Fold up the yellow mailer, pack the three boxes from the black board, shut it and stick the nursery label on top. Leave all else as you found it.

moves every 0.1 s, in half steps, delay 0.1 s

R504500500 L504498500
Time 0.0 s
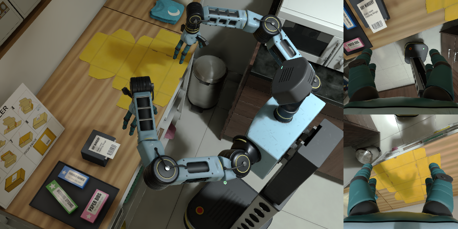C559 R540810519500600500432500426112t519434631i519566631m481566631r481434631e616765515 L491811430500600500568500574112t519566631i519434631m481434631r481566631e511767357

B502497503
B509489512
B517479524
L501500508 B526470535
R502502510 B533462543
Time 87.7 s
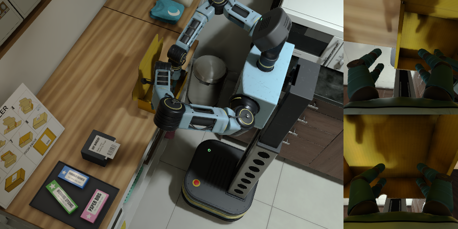C559 R527859515499600500534500594064t518461631i519540631m481541631r481459631e573780570 L510850473500600501507499600072t519543631i519455631m481455631r481542631e518766405

R516406528498480505500 L462494367500408500500e535524374
R532426558494464513500 L456496369497408499500e541544376
R547440580492450518500 L450496371497408499500m500501500e545550387
R555446590491442521500 L445498373497408499500e550554398
R556448592494440522500 L436498377497408499500e548546416
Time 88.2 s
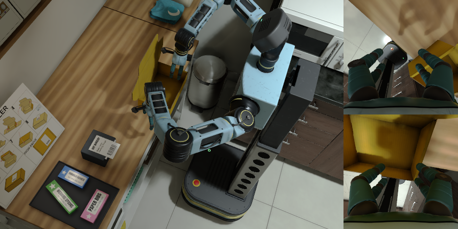C559 R533846525491599496512506599062t518461631i519539631m481540631r481461631e588774583 L501849450500600501452499588071t519543631i519456631m481456631r481543631e527773380

R554450592494440522500 L427502378497408499500
R552452591494440522500 L422504381496408500500
R547454591492440523500 L416504383496408500500
R545454590492438523500 L415502385496408501500
R540454589492438523500 L415502385496408501500
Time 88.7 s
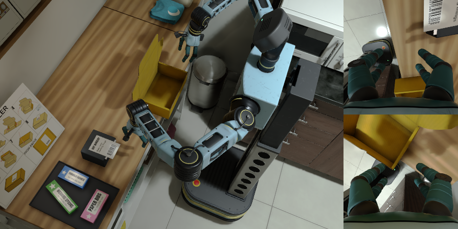C559 R543835545478596482465509593062t518461631i519539631m481540631r481461631e617777595 L483850424501600501407500537071t519543631i519456631m481456631r481543631e534780369

R537454586492438523500 L416502383498408501500
R534456584493438525500 L414504383498410501500
R529458583493438525500 L415506385498410501500e487498512
R525458583493438525500 L413514391496410501500e478500522
R520460582492438523500 L413528401496412501500e465506536
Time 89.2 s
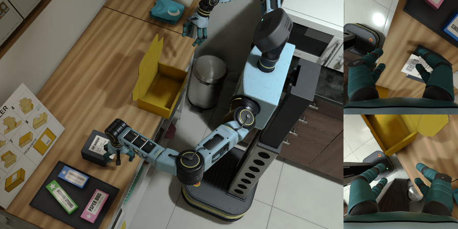C559 R548827559474591468432505573062t518461631i519539631m481540631r481461631e637783595 L468851404501600501402501481071t519543631i519456631m481457631r481543631e534781369

R519458581492438523500 L411546413496414501500e454516551
R517458579493438525500 L410564426497416503500e441532567
R517460575494442524500 L413574438497422503500e435542586
R513470553494456517500 L435558457497444503500e451540576
R508482531 L464534476497468503500
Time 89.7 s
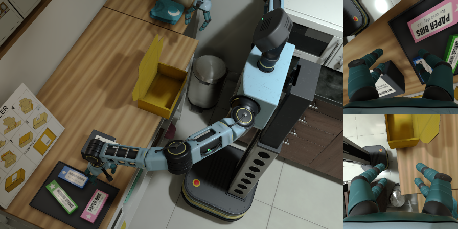C559 R551819575476585453408495539062t518461631i519539631m481540631r481461631e640784595 L450863389501600501428501431071t519543631i519456631m481457631r481543631e524786382

hold
hold
hold
hold
L501500502 B503503500
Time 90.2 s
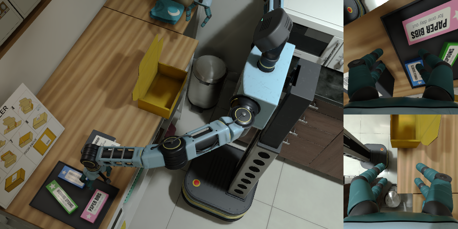C559 R551818575477584452407495536062t518461631i519539631m481540631r481461631e640784595 L449864388500600500430500429071t519543631i519456631m481457631r481543631e522788384

B511511500
B521522500
R493500494502500499500 B531532500
L493510492502500499500 B537538500
B540541500
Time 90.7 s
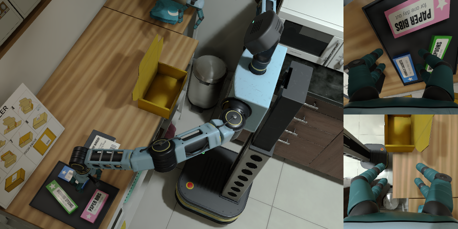C559 R536818569477584452407495536062t518461631i519539631m481540631r481461631e623783588 L433864382500600500430500429071t519543631i519456631m481457631r481543631e506788378

B538539500
B532533500
B522523500
B511512500
hold
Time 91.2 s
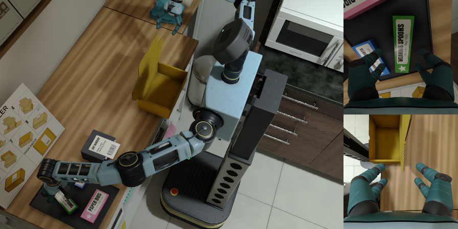C559 R516818559477585452407495536062t518461631i519539631m481540631r481461631e606784579 L413865373500600500430500429071t519543631i519456631m481457631r481543631e488787368

R510500504
hold
hold
hold
hold
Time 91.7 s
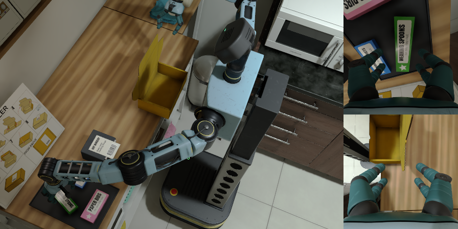C559 R517819560477585452407495536062t518461631i519539631m481540631r481461631e605784579 L414864373500600500430500429071t519543631i519456631m481457631r481543631e488788369

hold
L504496500
hold
hold
hold
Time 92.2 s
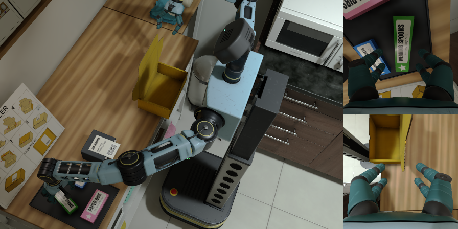C559 R517818560477585452407495536062t518461631i519539631m481540631r481461631e605784579 L414864373500600500430500429071t519543631i519456631m481457631r481543631e488788369

hold
hold
L503524490t500495500i500504500m500505500r500495500
L500548485500502500500
L500564485t500495500i500505500r500495500
L499560492t500495500i500505500m500505500r500495500
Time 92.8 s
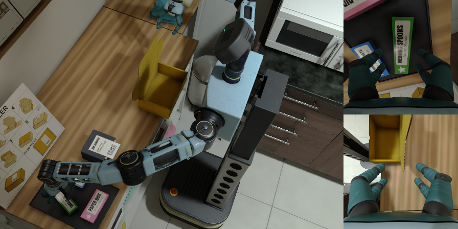C559 R517818560477585452407495536062t518461631i519539631m481540631r481461631e605784579 L414868372500600500429500429064t519539631i519459631m481460631r481539631e487791371

L500544496t500495500i500505500m500505500r500495500
L502526499t500495500i500505500m500505500r500495500
Lt500495500i500505500m500505500r500495500
Lt500495500i500505500m500505500r500495500
Lt500495500i500505500m500505500r500495500
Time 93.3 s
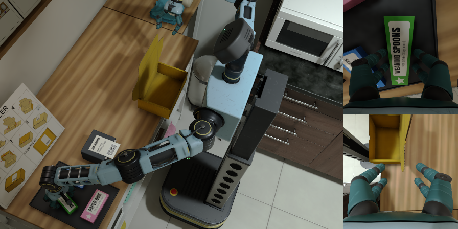C559 R517818560477585452407495536062t518461631i519539631m481540631r481461631e605784579 L413876371500600500429500429049t519531631i519466631m481467631r481533631e486795374

Lt500495500i500505500m500505500r500495500
Lt500495500i500505500m500505500r500495500
Lt500501500i500501500m500501500r500495500
Lt500497499i500505499m500505499r500495499
Lt500491497i500515496m500515496r500487496
L504490499t500485496i500523493m500523493r500479493
L504476500t500484495i500524492m500525492r500477492
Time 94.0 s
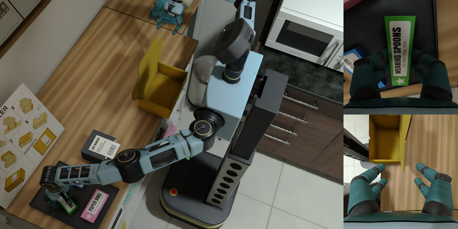C559 R517818560477585452407495536062t518461631i519539631m481540631r481461631e605784579 L413876371500600500429500429040t519527630i519471631m481471631r481527631e486795374

L513440510500502500500t500485496i500524493
L524406523500504500500i500523493
L538386534500506500500
L550386544500510500500
L562406559500516500500
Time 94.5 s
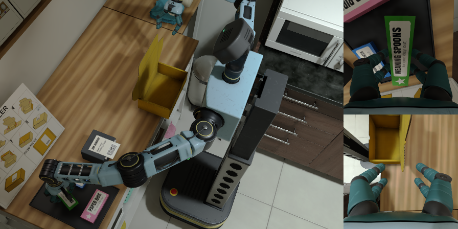C559 R517818560477585452407495536062t518461631i519539631m481540631r481461631e605784579 L417862375500600500428499431039t519526630i519471631m481472631r481526631e491784363

L576430571502522499500
L590458585501526497500
L600476593501530497500
L607488599501532497500e529496471
L608494603501534497500e520494481
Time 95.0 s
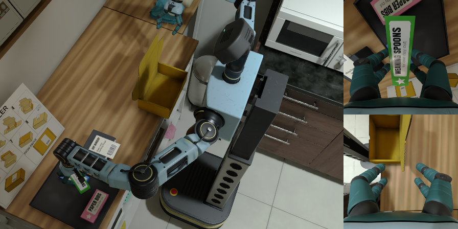C559 R517818560477585452407495536062t518461631i519539631m481540631r481461631e605784579 L434850392499600499416499445039t519526630i519471631m481472631r481526631e500781353

L611496604501534497500
L611498604501534497500
L611498604501534497500
L610498602501536497500
L612496602501536497500
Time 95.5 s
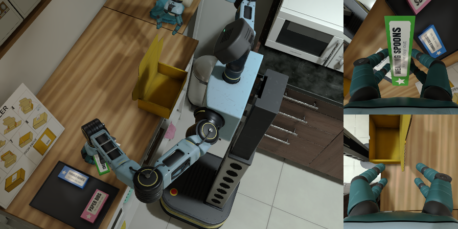C559 R517818560477585452407495536062t518461631i519539631m481540631r481461631e605784579 L456850413499600499406499466038t519526630i519471631m481472631r481526631e501781352

L612496602501534497500e470484533
L611498604501534497500e462474545
L607498606501534497500
L602498608501532497500
L599498611501532497500
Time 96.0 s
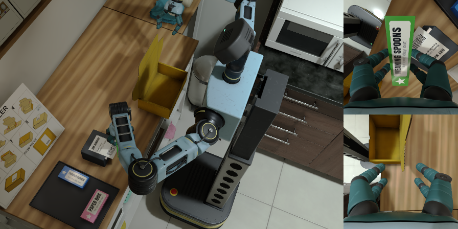C559 R517818560477585452407495536062t518461631i519539631m481540631r481461631e605784579 L475849432499600499401499487038t519526630i519471631m481472631r481526631e493776362

L594500615503530497500
L589500619504530499500
L583500622504528499500e453478629
L580498623502526499500
L575498627501526497500
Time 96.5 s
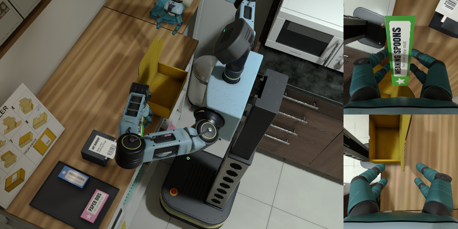C559 R517818560477585452407495536062t518461631i519539631m481540631r481461631e605784579 L492849455499600499400499507038t519526630i519471631m481472631r481526631e483771386

L570500631502524499500
L567500635504524499500
L563500636504522499500
L561500637504522499500
L561500637504522499500
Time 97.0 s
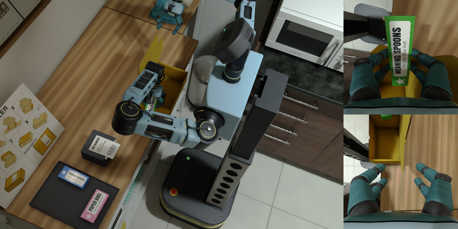C559 R517819560477585452407495536062t518461631i519539631m481540631r481461631e605784579 L504849482499600499403500523039t519526630i519471631m481472631r481526631e482772415

L557510630504522499500
L551522617502518499500
L541554591502514499500
L530584563
L519614536504506500500e525560552
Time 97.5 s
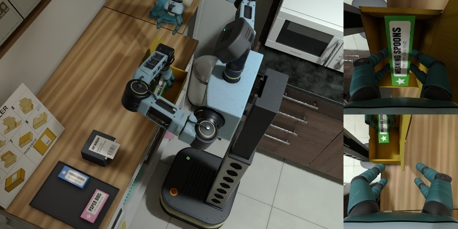C559 R517819560477585452407495536062t518461631i519539631m481540631r481461631e605784579 L514854505500600498406501535038t519526630i519471631m481472631r481526631e489779438

L510626520
L507608508
L505578502
L504544499
hold
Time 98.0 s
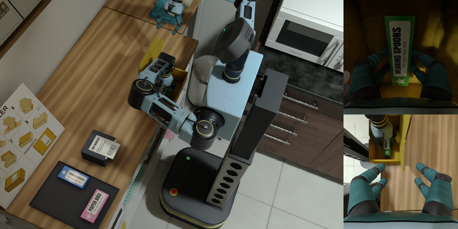C559 R517819560477585452407495536062t518461631i519539631m481540631r481461631e605784579 L516875509500600500407500537038t519526630i519471631m481472631r481526631e492789443

hold
hold
hold
L501498497t500489497i500518495m500518495r500483495
L501488497t500496499i500506499m500506499r500494499
L501450497t500501500i500499500m500499500r500501500
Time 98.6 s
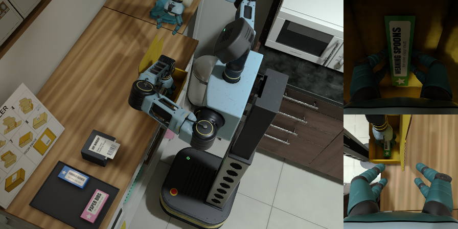C559 R517819560477585452407495536062t518461631i519539631m481540631r481461631e605784579 L516876509500600500407500537039t519526630i519471631m481471631r481526631e492789443

L501408497t500503500i500497500m500497500r500503500
L498378494500498500500t500505500i500496500m500496500r500505500
L496372484t500518500i500483500m500483500r500518500
L485396458500492500500t500520501i500481500m500481500r500520500
L474426429500486500500i500487500m500486500r500515500
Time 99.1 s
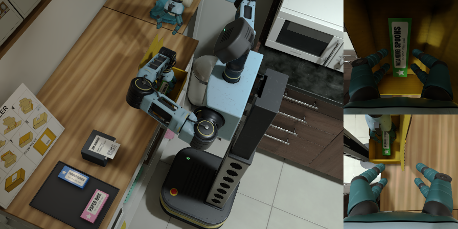C559 R517819560477584452407495536062t518461631i519539631m481540631r481461631e605784579 L515856507500600501406499535070t519543631i519457631m481457631r481541631e489778438

L461458397497478499500t500506500m500494500
L453478377497474499500
L450490365497470499500
L449496361497470499500
L446498360497468499500e484486364
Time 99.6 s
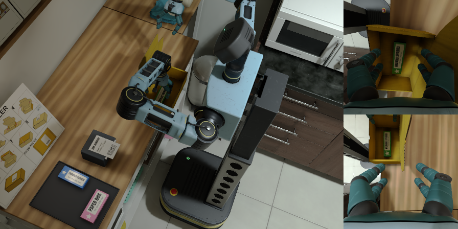C559 R517819560477584452407495536062t518461631i519539631m481540631r481461631e605784579 L506850485500600501402499519081t519549631i519452631m481451631r481548631e482772415

L443498363497468499500e495486360
L440498367497466499500
L434498369497466499500
L430500373497464499500
L425500377498462501500
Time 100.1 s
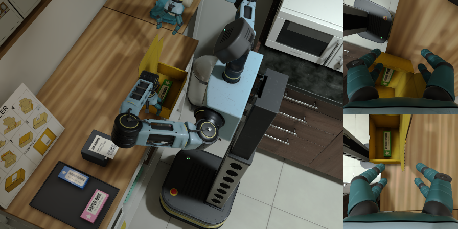C559 R517819560477584452407495536062t518461631i519539631m481540631r481461631e605784579 L493850459500600501400500496081t519549631i519452631m481451631r481548631e483771386

L418502382498460501500
L411502385498458501500
L406502389497456499500e546518410
L399502394498454501500
L394502398498454501500
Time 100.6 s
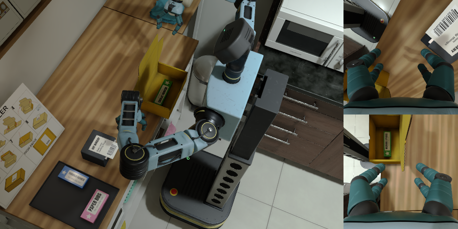C559 R517818560477584452407495536062t518461631i519539631m481540631r481461631e605784579 L477850439500600501404501471081t519549631i519452631m481451631r481548631e492775364

L391504401498452501500
L389504400498452501500
L387504401496450501500
L388504403496450501500
L386502404498450501500e500502500
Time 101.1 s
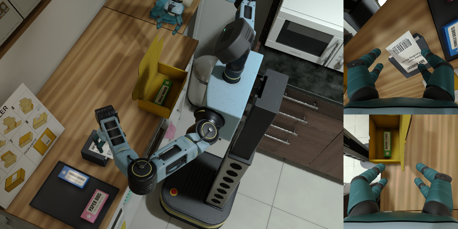C559 R517818560477585452407495536062t518461631i519539631m481540631r481461631e605784579 L453850418501600501421501438081t519549631i519452631m481451631r481548631e497779357

L386502404498450501500e493498509
L386504404499452503500
L392510408497452503500
L400524413497454503500
L420556429499460503500
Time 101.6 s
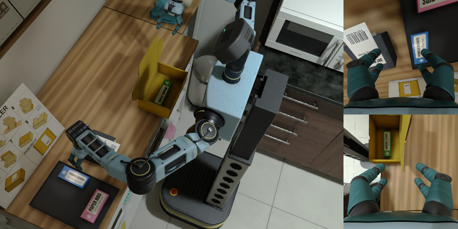C559 R517818560477585452407495536062t518461631i519539631m481540631r481461631e605784579 L433852402501600501443501418081t519549631i519452631m481451631r481548631e494780360

L440582447499468503500
L465572467499478503500
L484546481
hold
hold
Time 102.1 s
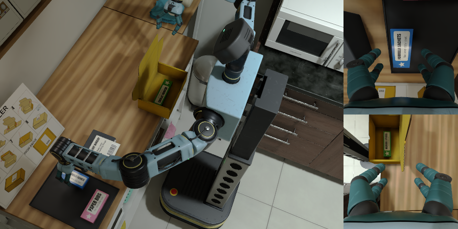C559 R516818560477585452407495536062t518461631i519539631m481540631r481461631e605784579 L423863393501600501459501409081t519549631i519452631m481451631r481548631e490784365

hold
hold
L501524497t500495500i500505500m500504500r500495500
L503548497
L503560497500502500500t500495500i500505500m500504500r500495500
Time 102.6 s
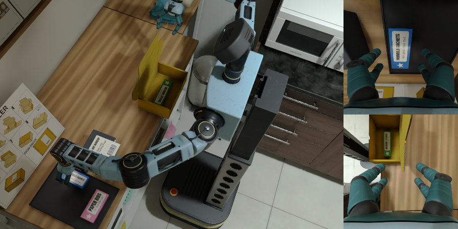C559 R517818560477585452407495536062t518461631i519539631m481540631r481461631e605784579 L422865393500600500459500409077t519546631i519454631m481453631r481546631e490785366

L502558499t500495500i500505500m500504500r500495500
L502542499t500495500i500505500m500504500r500495500
L502526499t500495500i500505500m500504500r500495500
L502512499t500495500i500505500m500504500r500495500
Lt500495500i500505500m500504500r500495500
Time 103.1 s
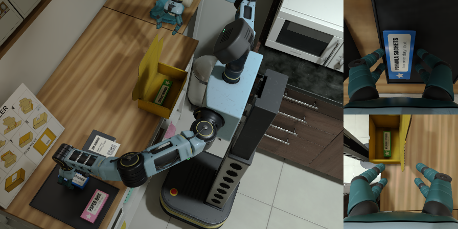C559 R517818560477585452407495536062t518461631i519539631m481540631r481461631e605784579 L422875393500600500458500409062t519539631i519461631m481458631r481539631e488789368

Lt500495500i500505500m500505500r500495500
Lt500495500i500505500r500495500
Lt500495500i500501500m500505500r500495500
Lt499500500i500499500m500505500r500495500
Lt500501500m500505500r500495500
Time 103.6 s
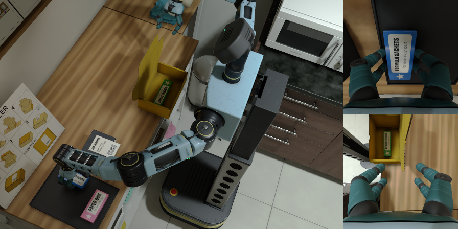C559 R517818560477585452407495536062t518461631i519539631m481540631r481461631e605784579 L422875393500600501458501409055t518533631i519462631m481462631r481532631e488789368

L502500499t500499500i500501500m500501500r500499500
L502494499t500493499i500510499m500510499r500491498
L504480499t500487498i500520497m500519497r500482496
L504440500498502501500t500484496i500526495m500526495r500475493
L508398503500506500500e513456480
L518378512500512500500
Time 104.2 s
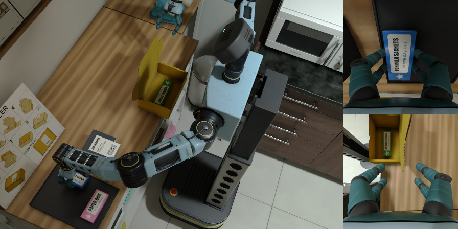C559 R516818560477585452407495536062t518461631i519539631m481540631r481461631e605784579 L423870393500600500458500409050t519531631i519464631m481464631r481531631e490786365

L531382524500518500500
L556410542499526498500
L578440559499534498500
L597466575499544498500
L612482585499548498500
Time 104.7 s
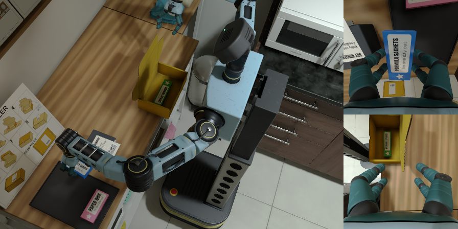C559 R517818560477585452407495536062t518461631i519539631m481540631r481461631e605783579 L433851402499600500441499419050t519530631i519464631m481464631r481531631e495779359

L618490590500552500500
L623494591501552497500e508494493
L623494593501554497500e502490499
L623496593501554497500e492488512
L622496593501554497500e483486522
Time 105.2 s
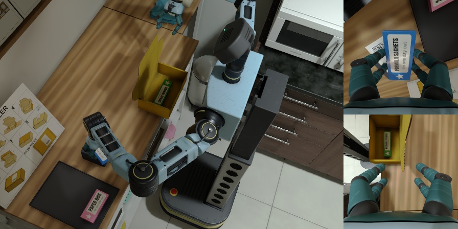C559 R517818560477585452407495536062t518461631i519539631m481540631r481461631e605784579 L454850418499600500419499442050t519530631i519464631m481464631r481531631e497778357

L622496593501552497500e475484534
L619498597501550497500e466480548
L616498600501550497500e458476567
L609498605501548497500
L603498607501546497500
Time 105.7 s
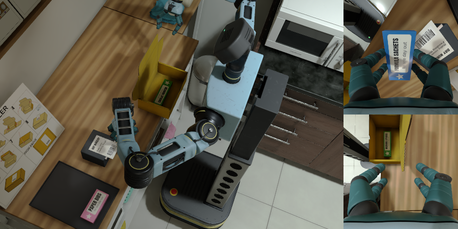C559 R517818560477585452407495536062t518461631i519539631m481540631r481461631e605784579 L477849437499600499404499473050t519530631i519464631m481464631r481531631e490774367

L597498612501544497500
L590498617502540499500
L585498621502538499500e464486642
L579498628504536499500e475490646
L573498632503534497500e486494648
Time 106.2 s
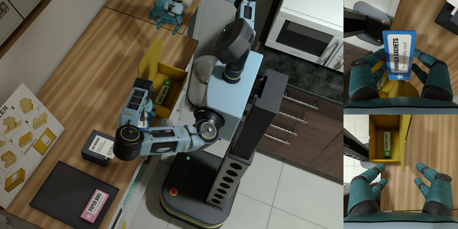C559 R517818560477585452407495536062t518461631i519539631m481540631r481461631e605784579 L496849463499600499400499504050t519530631i519464631m481464631r481531631e482770392

L569500634503532497500
L564500638502532499500
L562500639502530499500
L560500640502530499500
L558504634504528499500
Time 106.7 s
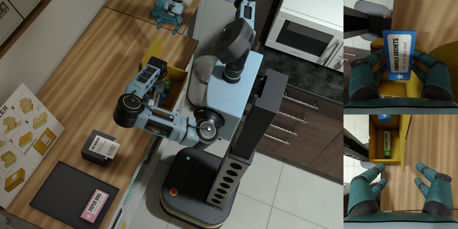C559 R517819560477585452407495536062t518461631i519539631m481540631r481461631e605784579 L507849488500600498403500523050t519530631i519464631m481464631r481531631e484772422

L551528615504524499500
L540558589504518500500
L528594558
L517616532
L510604513
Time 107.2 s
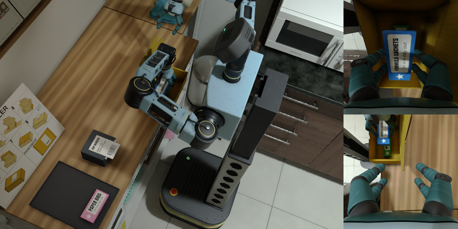C559 R517819560477585452407495536062t518461631i519539631m481540631r481461631e605784579 L515859508500600499407501536050t519530631i519464631m481464631r481531631e491781440

L506576504
L504542500
hold
hold
hold
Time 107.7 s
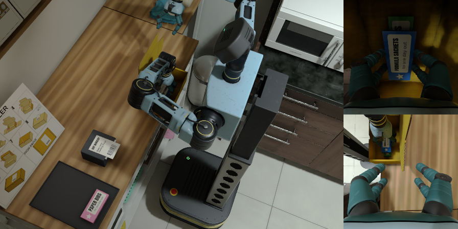C559 R517819560477585452407495536062t518461631i519539631m481540631r481461631e605784579 L516871509500600500407500536050t519530631i519464631m481464631r481531631e492787442

hold
hold
hold
L499500496
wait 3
Lt500493499i500513498m500512498r500488498
L501490497t500501500i500501500m500500501r500501500
L501452497t500502500i500498500m500498500r500502500
L500410496t500504500i500496500m500496500r500504500
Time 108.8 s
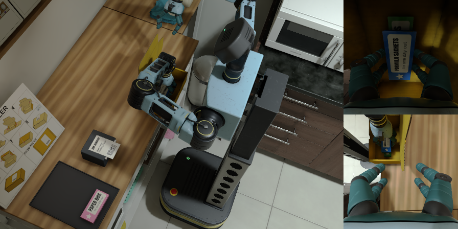C559 R517819560477585452407495536062t518461631i519539631m481540631r481461631e605784579 L516868509500600500407500536055t519533631i519462631m481462632r481533631e491786442

L497386486t500511500i500490500m500490499r500512500
L492388469t500518500i500484500m500484499r500518500
L479418437t500514500i500490500m500490500r500514500
L466452404t500507500i500496500m500496500
L454478380497502499500
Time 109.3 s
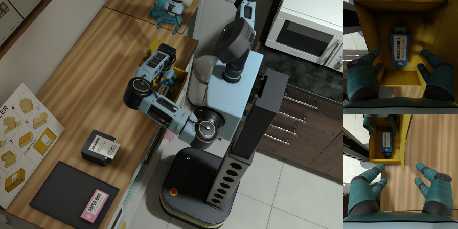C559 R517819560477584452407495536062t518461631i519539631m481540631r481461631e605784579 L513851501499600501407499536084t519550631i519450631m481449631r481549631e487775432

L451490367e463474377
L449496363
L450498360
L450498360
L449498361497502499500
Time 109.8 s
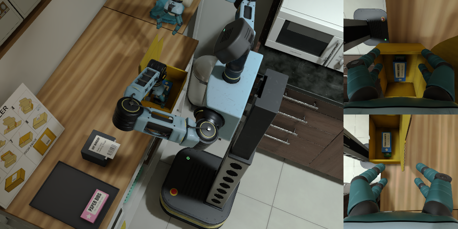C559 R517819560477584452407495536062t518461631i519539631m481540631r481461631e605784579 L502850475500600501407499537084t519550631i519450631m481450631r481549631e481771405

L446500360
L447500362
L447500362e541512350
L447500362498502501500e555516353
L445500363e567524361
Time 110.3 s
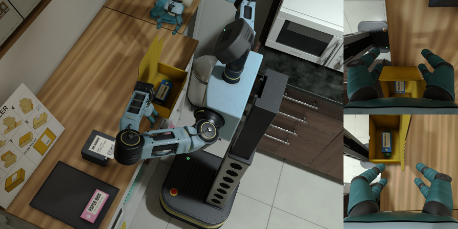C559 R517818560477584452407495536062t518461631i519539631m481540631r481461631e605784579 L491850448500600501407500538084t519550631i519450631m481450631r481549631e487773374

L445502363e578534367
L445504363
L443504363
L443504363497502499500
L441504364
